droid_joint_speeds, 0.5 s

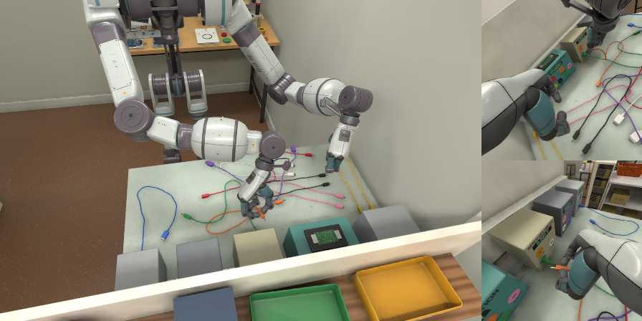R joints 75 -5 -83 70 27 -103 163, 730 229 90, 43 26 -87, 17 -97 -20, 0, tips 24 43 133, 27 70 136, 9 56 79. L joints 26 33 21 101 53 -92 -31, 612 515 158, -1 -1 -100, -90 43 1, 12, tips 24 -35 133, 26 -81 135, 9 -54 93. Torso joints 536. Base. Camera 1180 28 943, -63 17 -76, 21 98 4

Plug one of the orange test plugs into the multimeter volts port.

[0.05, -0.11, 0.01, -0.37, 0.14, 0.03, 0.26, 1.00, 0.001, -0.002, 0.001, -0.001, 0.002, 0.002, 0.000, 0.000, 0.000, 0.00, 0.00, 0.00, 0.00, 0.00, 0.00, 0.00, 0.90, 0.000, 0.000, 0.000, 0.000, 0.000, 0.000, 0.000, 0.000, 0.000, 0.001, 0.000, 0.000, 0.000]
